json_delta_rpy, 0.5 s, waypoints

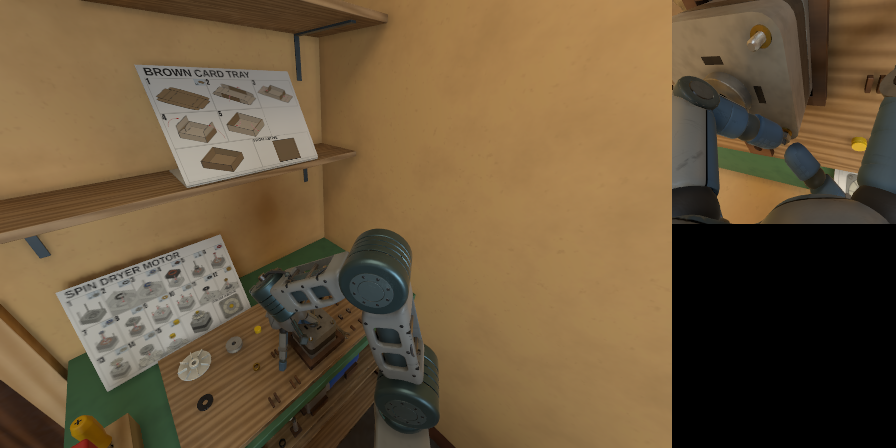R 524 60 101, 35 -21 -91, 53 85 0, 9, tips 0 -14 127, 124 0 138, 0 14 127, -124 0 138. Base. Camera 24 129 730, 80 -33 -50, -38 -93 0

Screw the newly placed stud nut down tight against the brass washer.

{"arm": {"position": {"x": -2.2, "y": -1.4, "z": -0.7}, "rotation": {"roll": -0.5, "pitch": 0.1, "yaw": -9.6}, "grip": 0.00, "thumb": {"thumb_x": 0.0, "thumb_y": 4.8, "thumb_z": -1.2}, "index": {"index_x": 0.2, "index_y": 0.0, "index_z": -0.4}, "middle": {"middle_x": 0.0, "middle_y": -5.1, "middle_z": -2.5}, "ring": {"ring_x": -0.2, "ring_y": 0.0, "ring_z": -0.5}}}
